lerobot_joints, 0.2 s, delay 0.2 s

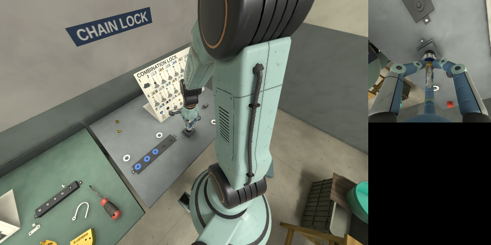R joints 26 10 134 6 30 30, 290 -148 91, -1 0 -100, 50 -87 0, 15, tips 0 -16 146, 13 7 146, -13 7 146. Torso joints 282. Base. Camera 24 158 672, 41 -41 -82, -71 -71 0
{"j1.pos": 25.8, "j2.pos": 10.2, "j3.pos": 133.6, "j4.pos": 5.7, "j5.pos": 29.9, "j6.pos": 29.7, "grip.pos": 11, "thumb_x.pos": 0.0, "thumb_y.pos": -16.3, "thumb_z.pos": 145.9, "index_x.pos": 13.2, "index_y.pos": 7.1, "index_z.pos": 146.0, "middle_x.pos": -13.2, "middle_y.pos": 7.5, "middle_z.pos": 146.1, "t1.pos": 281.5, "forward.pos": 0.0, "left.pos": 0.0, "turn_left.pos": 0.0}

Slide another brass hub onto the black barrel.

{"j1.pos": 25.8, "j2.pos": 10.7, "j3.pos": 133.7, "j4.pos": 5.8, "j5.pos": 29.2, "j6.pos": 29.5, "grip.pos": 0, "thumb_x.pos": 0.0, "thumb_y.pos": -6.2, "thumb_z.pos": 140.8, "index_x.pos": 0.9, "index_y.pos": -0.6, "index_z.pos": 139.4, "middle_x.pos": -0.2, "middle_y.pos": -0.8, "middle_z.pos": 138.3, "t1.pos": 281.5, "forward.pos": 0.0, "left.pos": 0.0, "turn_left.pos": 0.0}
